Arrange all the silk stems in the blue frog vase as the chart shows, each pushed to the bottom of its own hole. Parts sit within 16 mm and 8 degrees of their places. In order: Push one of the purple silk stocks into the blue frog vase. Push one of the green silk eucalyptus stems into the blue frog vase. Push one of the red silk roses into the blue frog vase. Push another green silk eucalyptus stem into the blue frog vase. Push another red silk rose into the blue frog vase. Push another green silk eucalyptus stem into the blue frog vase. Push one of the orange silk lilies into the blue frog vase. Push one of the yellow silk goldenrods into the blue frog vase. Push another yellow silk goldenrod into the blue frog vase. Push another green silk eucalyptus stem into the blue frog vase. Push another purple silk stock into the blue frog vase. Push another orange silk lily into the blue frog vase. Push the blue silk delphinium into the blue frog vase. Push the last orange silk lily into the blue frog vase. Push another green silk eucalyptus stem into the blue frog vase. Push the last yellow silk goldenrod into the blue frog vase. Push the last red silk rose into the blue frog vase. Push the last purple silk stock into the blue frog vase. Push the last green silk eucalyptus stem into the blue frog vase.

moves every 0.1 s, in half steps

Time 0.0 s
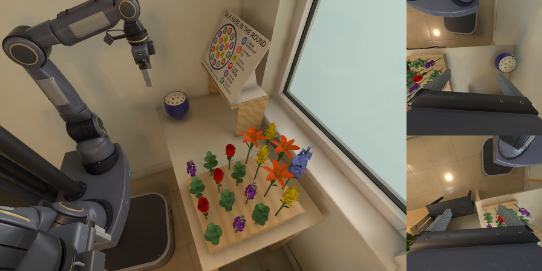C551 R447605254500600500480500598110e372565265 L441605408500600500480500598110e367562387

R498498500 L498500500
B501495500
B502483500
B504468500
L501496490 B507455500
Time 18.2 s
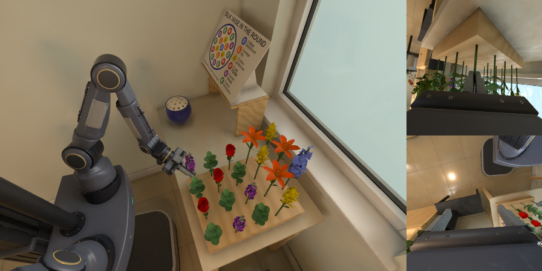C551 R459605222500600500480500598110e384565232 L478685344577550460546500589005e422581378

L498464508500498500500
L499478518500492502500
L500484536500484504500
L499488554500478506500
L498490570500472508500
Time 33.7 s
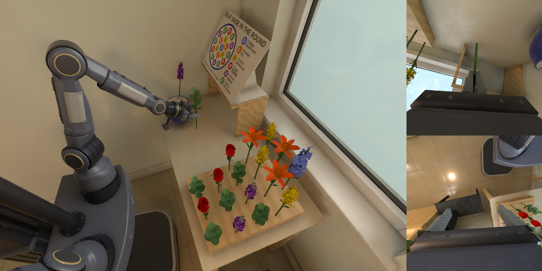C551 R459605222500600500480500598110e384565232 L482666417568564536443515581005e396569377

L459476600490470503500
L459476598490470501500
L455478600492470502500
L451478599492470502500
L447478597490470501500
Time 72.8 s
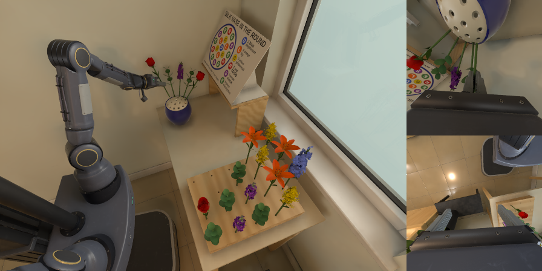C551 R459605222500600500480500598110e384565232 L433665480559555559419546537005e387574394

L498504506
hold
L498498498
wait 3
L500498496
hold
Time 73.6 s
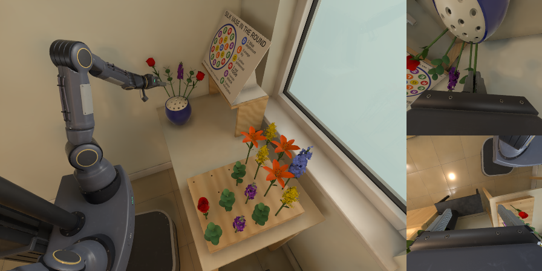C551 R459605222500600500480500598110e384565232 L433666480558555560419545537005e388575395

hold
L498496498
hold
hold
L500502498
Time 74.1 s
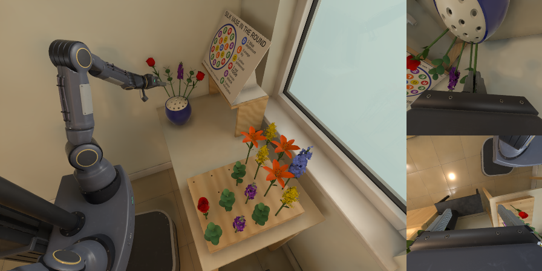C551 R459605222500600500480500598110e384565232 L433666480558555560419545537005e388575394

L500504496500498500500
L502506496
L502508494
L502510494
L504512494498500496500
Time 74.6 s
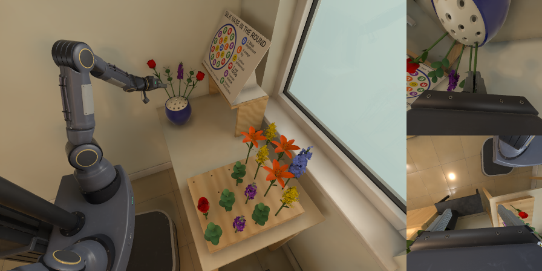C551 R459605222500600500480500598110e384565232 L434669479558555560419546536005e389575395

L504518494494500494500e519510511
L504524494492500494500
L506526492492500492500
L506526492494500492500
L507524490
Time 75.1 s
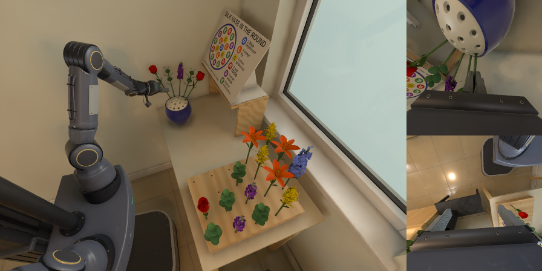C551 R459605222500600500480500598110e384565232 L436676478561555557422553533005e394579399

L507518490498500498500
L506512492
L504508494
L502506494
L500502496
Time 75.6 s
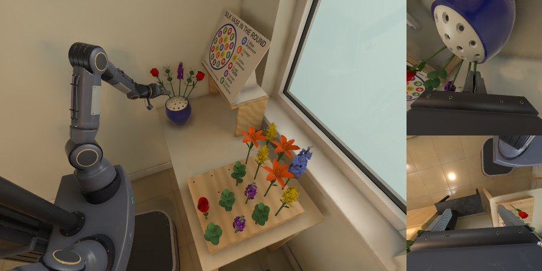C551 R459605222500600500480500598110e384565232 L437679476561555557422554532005e396581401

hold
L500500498
hold
hold
L500500498500502500516
L500498498
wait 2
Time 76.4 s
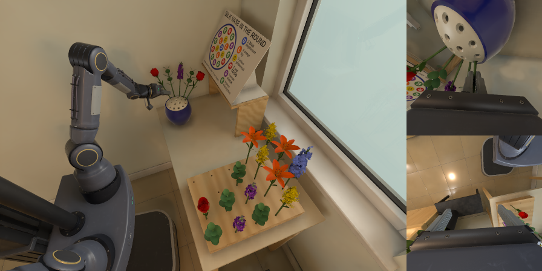C551 R459605222500600500480500598110e384565232 L437679476562555556422554533013e396581401

L498498500
L496498500
L492494492
L487490481
L482486469
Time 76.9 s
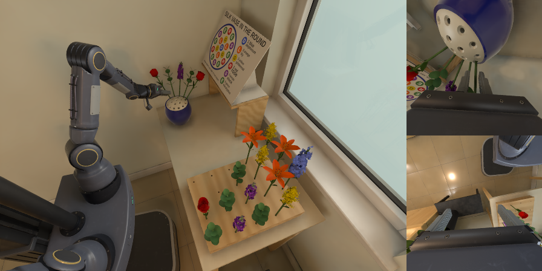C551 R459605222500600500480500598110e384565232 L436678474562555556422554533021e395579400

L480482455502502500500
L491478435504508500500
L510478422508514500500
L531480412512522503500
L545486408512526503500
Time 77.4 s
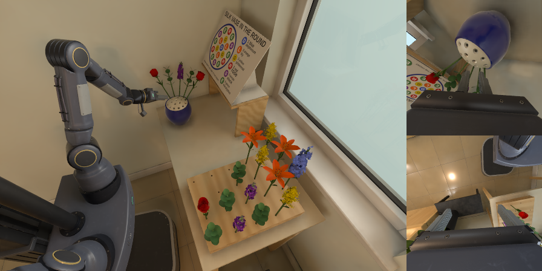C551 R459605222500600500480500598110e384565232 L437673457567552553426551543021e387573391

L555490407512528503500
L561494409512528501500
L563500411512528501500
L563504413512528503500
L565506413512528503500
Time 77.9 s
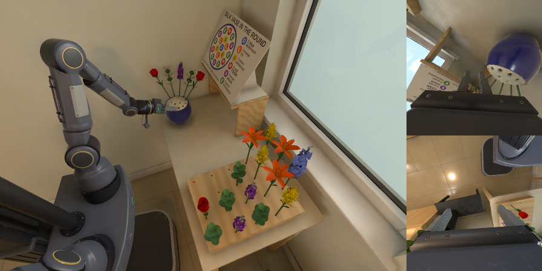C551 R459605222500600500480500598110e384565232 L453672432578548540439543567021e388571388

L565510415512528503500e544506492
L565514415512528503500
L565516413512528503500
L563516415512528503500
L563518413512528503500
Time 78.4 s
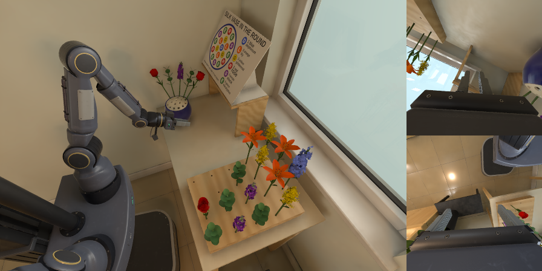C551 R459605222500600500480500598110e384565232 L471676409585547524458533585021e401573385

L563520415512526503500
L561522413512526503500
L559522415512526503500
L559520415512526503500e562520459
L557522415512524503500e559520453
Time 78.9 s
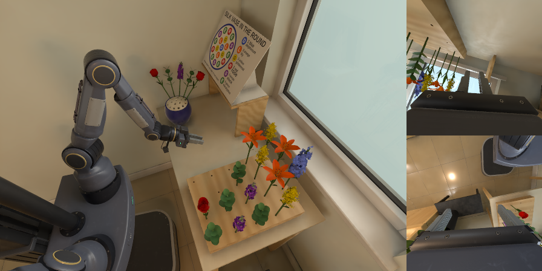C551 R459605222500600500480500598110e384565232 L488682385587548508480521596021e418578378

L557522413512524501500e555522451
L555520415512522501500e549522451
L553520415514522501500
L553522413512520503500
L553520417512520501500
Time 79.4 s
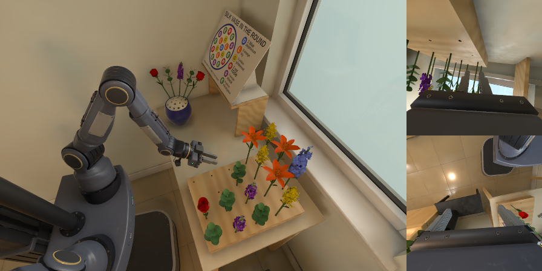C551 R459605222500600500480500598110e384565232 L504689362587549495500509600021e432585363

L550518421512518501500
L544516428510514501500
L533512442506512500500
L526510455504508500500
L517506473504506500500
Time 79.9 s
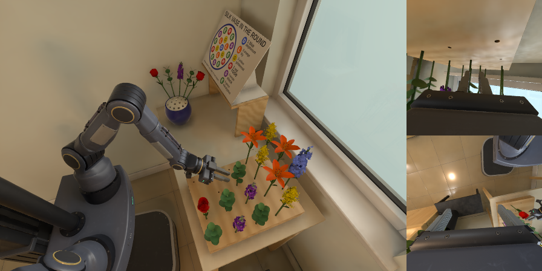C551 R459605222500600500480500598110e384565232 L516693344586550488513501599021e438590352

L509504482
hold
hold
L498498502
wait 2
L498498500
L502500500
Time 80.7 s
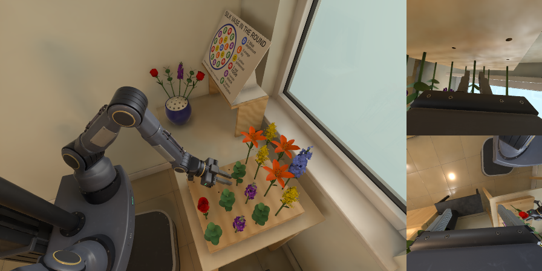C551 R459605222500600500480500598110e384565232 L517694341585550487514500599021e439591350

L506506500
L516510499
L528514498
L532514496
L530510496
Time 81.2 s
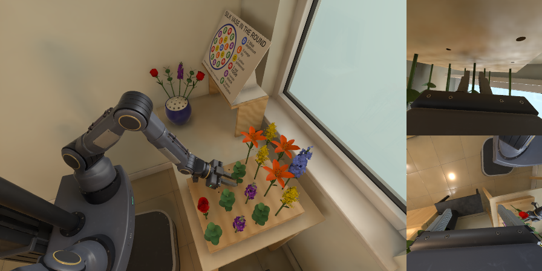C551 R459605222500600500480500598110e384565232 L523697340585550487514500599021e443595349

L524504497500500498479
L516502499
L508498500
hold
hold
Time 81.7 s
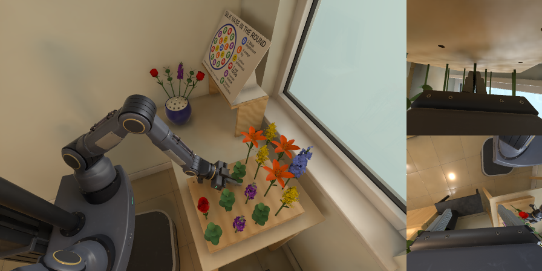C551 R459605222500600500480500598110e384565232 L528698340586550487514500599005e444598349

hold
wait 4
L498494500
L498484500
L498466502e482476499
L498444502e470462500
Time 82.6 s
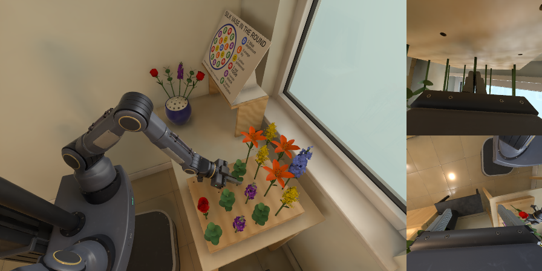C551 R459605222500600500480500598110e384565232 L528693340586550487514500599005e442595349

L498438500
L498444500
L494456506
L487466515502498502500
L476476533502496504500
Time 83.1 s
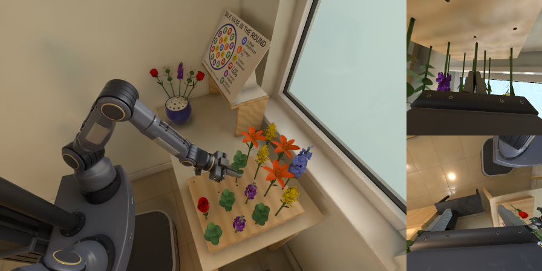C551 R459605222500600500480500598110e384565232 L526681342585551489513499599005e434586351

L463478554504494506500
L452480574505492510500
L445480587505488512500
L445482595507486512500
L449484597507486512500
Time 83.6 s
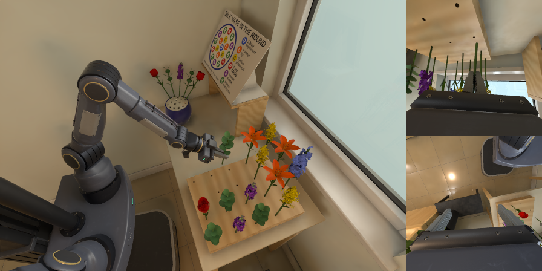C551 R459605222500600500480500598110e384565232 L513676364581559500504495600005e422577360

L450486601507486514500
L450488603507486514500
L454490604507486514500
L458490604507486514500
L460490604507486514500
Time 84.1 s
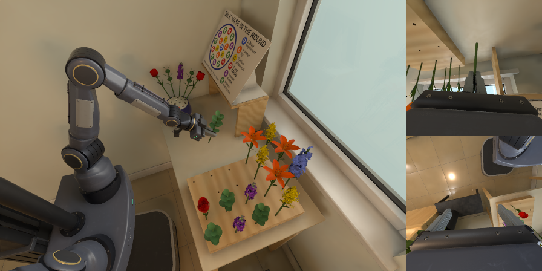C551 R459605222500600500480500598110e384565232 L501673392571569514492488599005e411572372

L460490606507484514500
L460490606507484514500
L462490608509484515500
L460490606509484515500
L458490606507484514500
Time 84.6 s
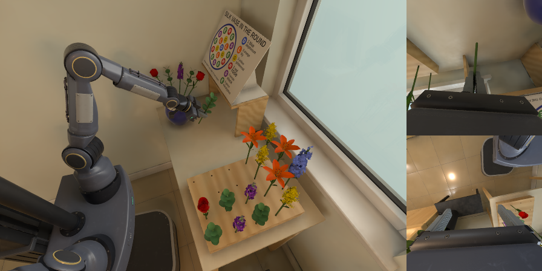C551 R459605222500600500480500598110e384565232 L490671421557577529480479596005e404572380

L458490606507486512500
L458490604507486512500
L457492600507486512500
L459492592507488510500
L464492580506490508500
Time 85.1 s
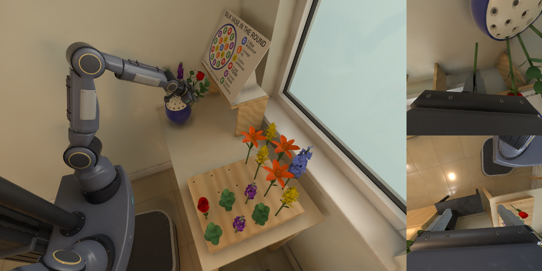C551 R459605222500600500480500598110e384565232 L480669448545580540472470591005e402575388

L470492567506492506500
L479494547504494504500
L486496529502496502500
L491498516502498502500
hold
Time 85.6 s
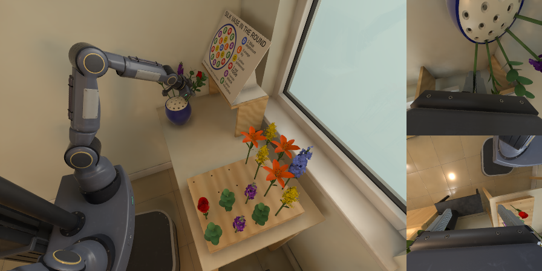C551 R459605222500600500480500598110e384565232 L475668458540581544469467589005e402577391

hold
hold
L496500498
L494504500
L494506502
L492508502
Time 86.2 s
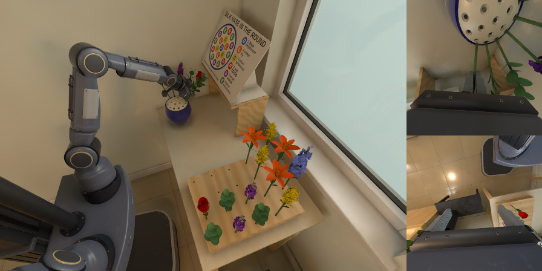C551 R459605222500600500480500598110e384565232 L475669458540581544469467589005e402577391

L492508500
L490510499
L486516501
L484520503
L482522503
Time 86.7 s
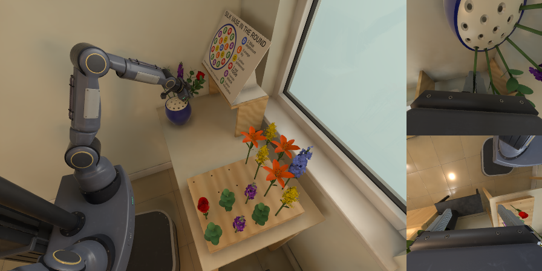C551 R459605222500600500480500598110e384565232 L472673459540581544469467589005e403577392

L482522503
L482520503
L486516501
L488512501
L490510501
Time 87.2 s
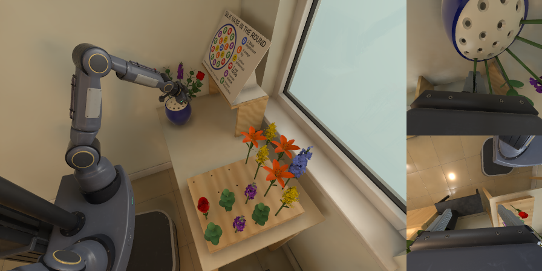C551 R459605222500600500480500598110e384565232 L469679460540581544469467589005e403579394

L492506500
L494502500
hold
hold
L496500500500498500516
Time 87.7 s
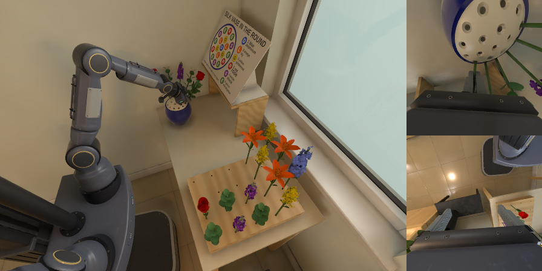C551 R459605222500600500480500598110e384565232 L468679460540580544469467589005e403579395

L498498500
hold
hold
hold
L498496498
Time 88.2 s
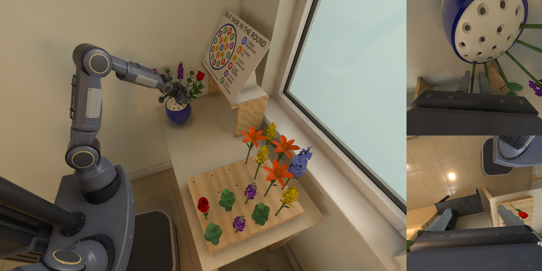C551 R459605222500600500480500598110e384565232 L468679460540580544468467589021e403579394

L492492494
L485486489
L479480483
L479480475498502500500
L492490460498504496500
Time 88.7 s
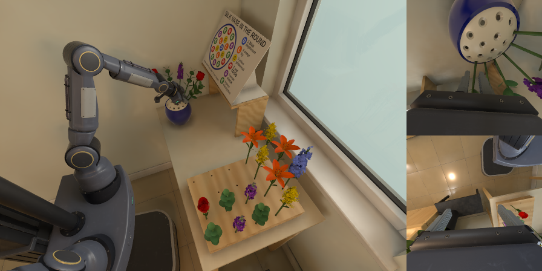C551 R459605222500600500480500598110e384565232 L464676455541581543469468589021e398575392

L507502442496506494500
L526512421495508490500
L543520412493510488500
L555524407493510488500
L559522411493512486500
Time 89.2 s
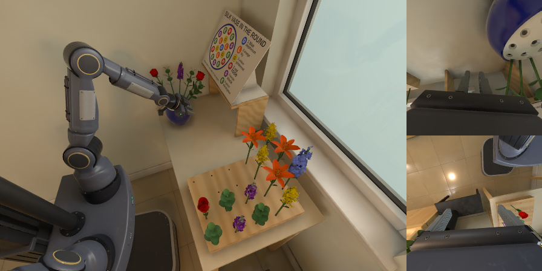C551 R459605222500600500480500598110e384565232 L475681433552578535474476593021e402574386

L567520409493514484500
L569518412491512483500
L573516412491512483500
L575516416493514484500
L577514416495514484500
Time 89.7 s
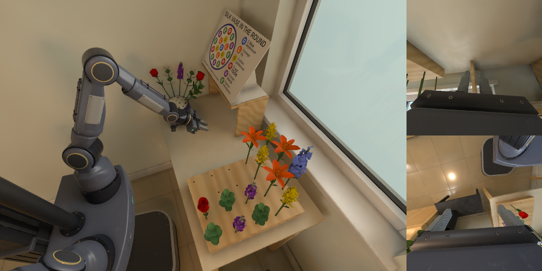C551 R459605222500600500480500598110e384565232 L495686410567571522483486597021e414578383

L575512416493514484500
L573512416493514482500
L573514416493514482500e553532483
L573514416493514484500e553534481
L569514418493514484500e551538485
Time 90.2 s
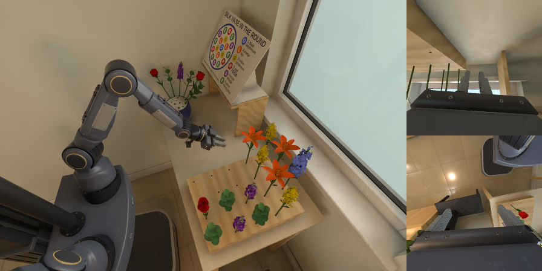C551 R459605222500600500480500598110e384565232 L515690387579561508494494600021e428586378

L564514419493514484500e549540485
L560514423493512484500
L549512437495510486500
L536508456497508490500
L526504469496506494500
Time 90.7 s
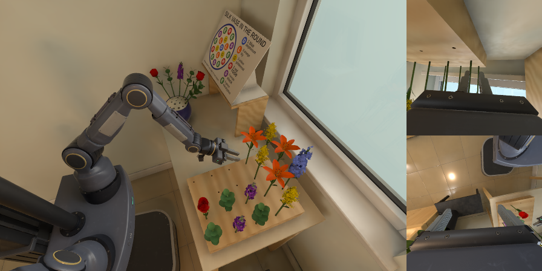C551 R459605222500600500480500598110e384565232 L529694370586551498503499600021e439595374

L515502483
L505500490500502498500
hold
hold
L498498502
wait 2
L498498502
hold
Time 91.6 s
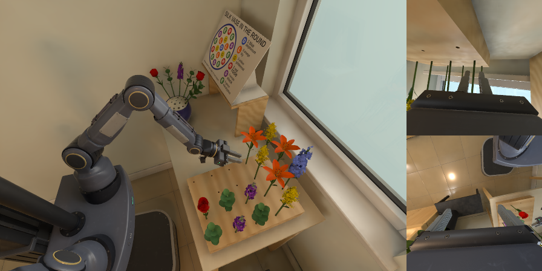C551 R459605222500600500480500598110e384565232 L531694368587550497504500600021e440597373

L498498502
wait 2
L504502500
L510508501
L522514499
L532516500
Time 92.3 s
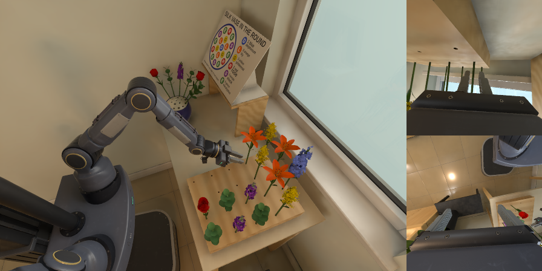C551 R459605222500600500480500598110e384565232 L534696368587550496504500600021e442599373

L534512500
L528506500500500500479
L520502499
L512500499
L504498498
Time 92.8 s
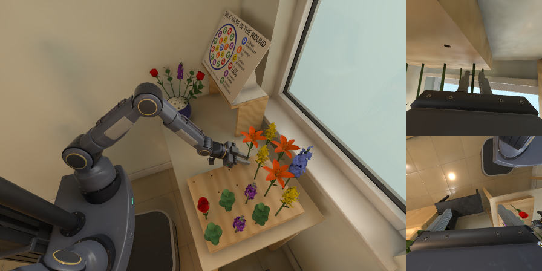C551 R459605222500600500480500598110e384565232 L541698368587550497504500600020e445604373

hold
hold
hold
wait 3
L498496502
L498488502
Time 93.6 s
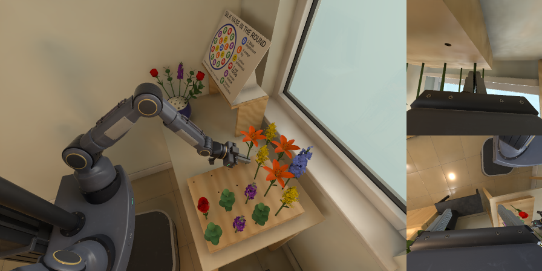C551 R459605222500600500480500598110e384565232 L541697368587550496504500600005e445604373

L498476502
L498454502
L498436502
L498436502
L496442504500498500500
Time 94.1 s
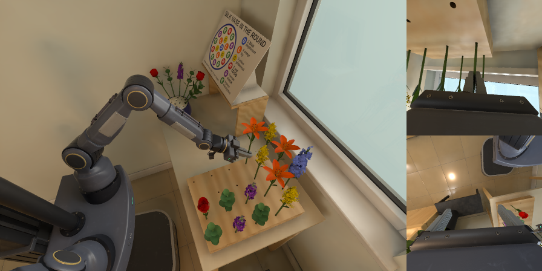C551 R459605222500600500480500598110e384565232 L541684368587550497504500600005e440596373

L483452511500496500500
L469458520498492502500
L450462539496486504500
L433466554496482504500
L422470566496478504500
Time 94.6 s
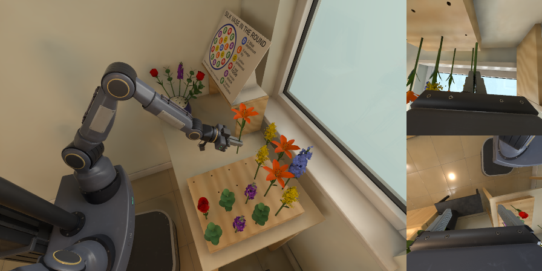C551 R459605222500600500480500598110e384565232 L529674378585552506492502600005e429585373

L416470572496476506500
L416472574496476506500
L416476576496476506500
L420478576496476506500
L420478578496476506500
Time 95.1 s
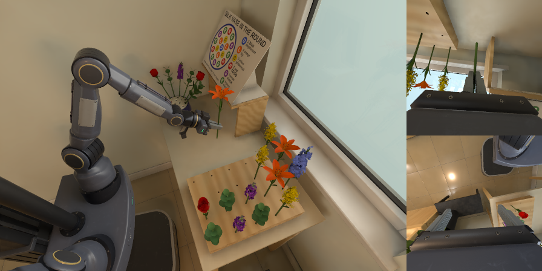C551 R459605222500600500480500598110e384565232 L506667398579557522470506595005e413574375

L420480580496474506500
L422480580496474506500
L424480580494476506500
L423480584494474504500
L425482586496474504500
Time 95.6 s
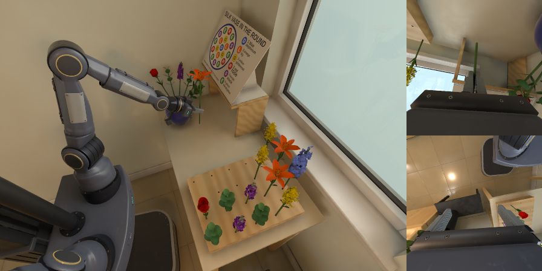C551 R459605222500600500480500598110e384565232 L485662421570562536448509585005e397569377

L427482584496474506500
L429482588496472506500
L431484590496472506500
L435488591494474504500
L437490597494474504500
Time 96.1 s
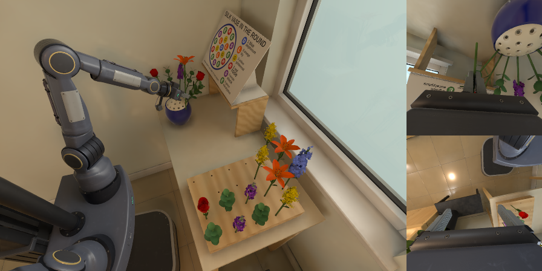C551 R459605222500600500480500598110e384565232 L467658445556567549428510569005e390567377

L441494597496474506500
L447498599496474506500
L455502594496476504500
L461508588498480504500
L470512570498486502500
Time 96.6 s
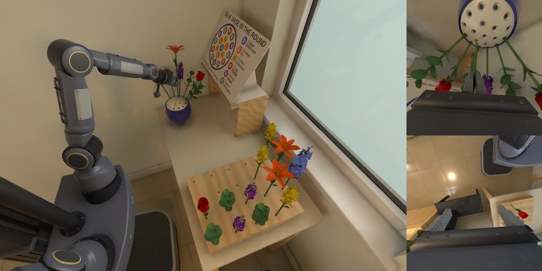C551 R459605222500600500480500598110e384565232 L455659470541572556415509551005e395570384

L479514555498492500500
L486510537500494500500
L491506522
L496502508
hold
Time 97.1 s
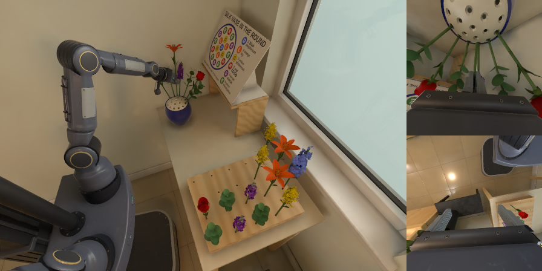C551 R459605222500600500480500598110e384565232 L452662478539572557413509548005e397574389

hold
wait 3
L500496496
hold
L498498498
hold
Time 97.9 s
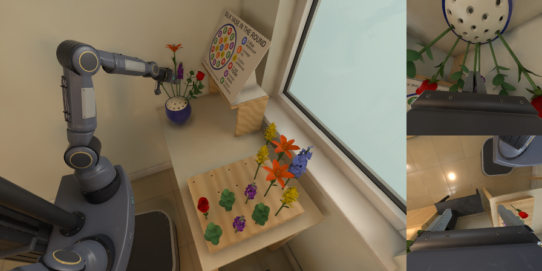C551 R459605222500600500480500598110e384565232 L452662478539572557413509548005e397574389

hold
L498502498
L498506496
L498508494
L498508494
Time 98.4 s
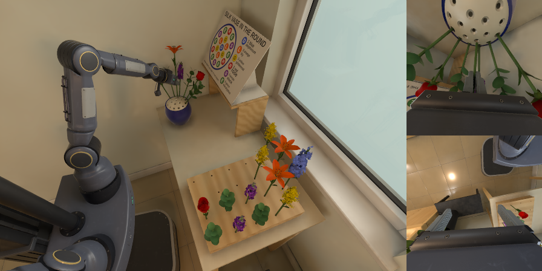C551 R459605222500600500480500598110e384565232 L452663477539572557413509548005e397574389

L496510496
L496514494
L496518492
L496522492
L496526492
